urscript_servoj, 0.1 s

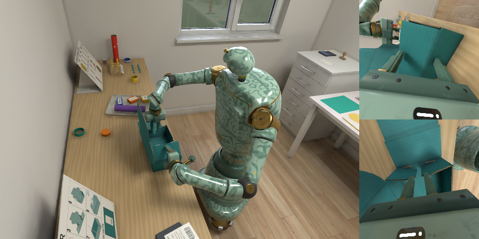R joints 87 28 -75 93 119 -122 15, 536 -123 81, 1 0 -100, -100 0 -1, 25. L joints 51 40 -36 91 136 -84 50, 533 123 107, 0 -92 -38, -3 38 -92, 80. Torso joints 242. Base. Camera 792 873 972, -30 -72 -62, -94 33 6
servoj([1.5214, 0.4881, -1.3043, 1.6262, 2.0683, -2.1281, 0.2534]) # right
rq_move(196) # right
servoj([0.8906, 0.6923, -0.6244, 1.5831, 2.3767, -1.4581, 0.8674]) # left
rq_move(70) # left
set_torso([0.242])
set_base([0.000, 0.000, 0.0000])

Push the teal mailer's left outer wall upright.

servoj([1.5108, 0.4904, -1.3041, 1.6260, 2.0582, -2.1229, 0.2475]) # right
rq_move(194) # right
servoj([1.0127, 0.7071, -0.7453, 1.6424, 2.2262, -1.4853, 1.0474]) # left
rq_move(82) # left
set_base([0.000, 0.000, 0.0004])
